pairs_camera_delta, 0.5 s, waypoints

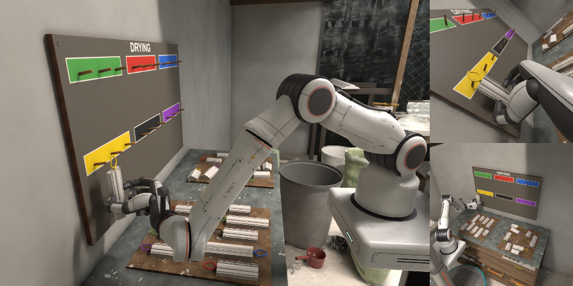R -288 143 763, -98 -4 19, 19 -34 92, 26, tips 22 34 155, 24 97 156, 9 64 89, -14 61 79, -31 59 72. Base. Camera 1382, -1 -95 -32

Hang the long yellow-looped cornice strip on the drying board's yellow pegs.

position x=-39 y=+10 z=+12 rotation rx=+0.4 ry=+0.0 rz=-0.1 grip=-15 thumb thumb_x=+1 thumb_y=+9 thumb_z=-2 index index_x=+1 index_y=-8 index_z=-3 middle middle_x=+0 middle_y=+0 middle_z=+0 ring ring_x=+0 ring_y=+0 ring_z=+0 little little_x=+1 little_y=+0 little_z=+0
